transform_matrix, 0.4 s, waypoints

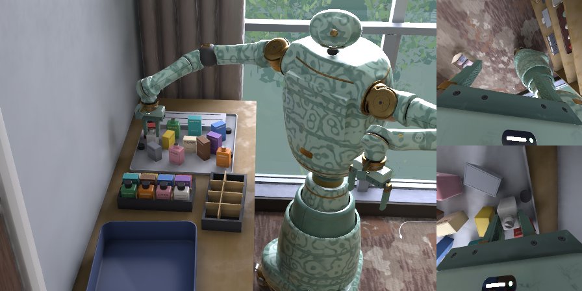R 462 -548 74, 0 0 -100, 63 -77 0, 37. L 284 357 217, 0 0 -100, 0 -100 0, 110. Base. Camera 1517 1092 1352, -53 -62 -57, -76 65 0
right matrix: 0.773 0.634 -0.004 0.462 0.635 -0.773 0.003 -0.548 -0.001 -0.005 -1.000 0.074; gripper: 0.037
left matrix: 1.000 0.001 -0.001 0.284 0.001 -1.000 0.000 0.357 -0.001 0.000 -1.000 0.217; gripper: 0.110
base: 0.000 0.000 0.000

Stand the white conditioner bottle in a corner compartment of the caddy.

right matrix: 0.773 0.634 -0.002 0.465 0.634 -0.773 0.002 -0.532 0.000 -0.003 -1.000 0.177; gripper: 0.033
left matrix: 1.000 0.001 0.000 0.284 0.001 -1.000 0.000 0.358 0.000 0.000 -1.000 0.217
